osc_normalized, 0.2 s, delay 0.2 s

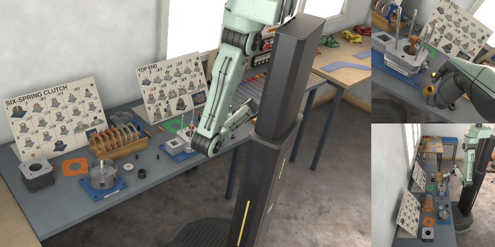R 197 -199 42, 4 10 -99, 94 -34 0, 23, tips 20 27 148, 20 86 150, 8 52 89, -13 48 79. Base. Camera -424 1201 1178, 41 -71 -58, -84 -54 8

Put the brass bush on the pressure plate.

[0.003, -0.004, -0.004, 0.000, 0.000, 0.000, 0.59, 0.000, -0.029, 0.008, 0.000, 0.029, 0.008, 0.000, 0.003, 0.014, 0.000, 0.003, 0.008, 0.000, 0.000, 0.000]
